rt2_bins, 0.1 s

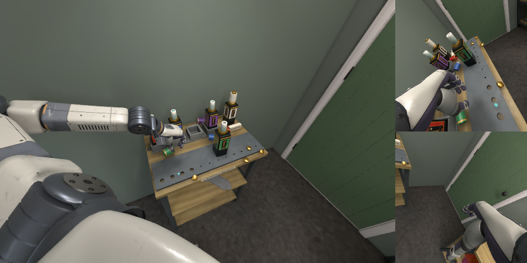R 427 -456 270, 0 0 -100, 100 0 0, 96, tips 15 -12 123, 21 106 124, 4 106 125, -13 107 122, -28 104 102. L 409 336 160, 0 0 -100, -94 35 0, 23, tips 15 -28 125, 24 -66 125, 6 -66 125, -10 -40 66, -21 -39 59. Base. Head 32 44. Camera 119 43 642, 61 38 -69, 53 -85 0

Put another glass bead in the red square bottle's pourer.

0 128 128 128 128 128 128 0 128 128 128 128 128 128 128 128 128 128 128 128 128 128 128 119 122 113 129 128 108 193 128 128 128 128 128 128 128 128 128 128 128 128 128 128 128 128 128 128 128 128
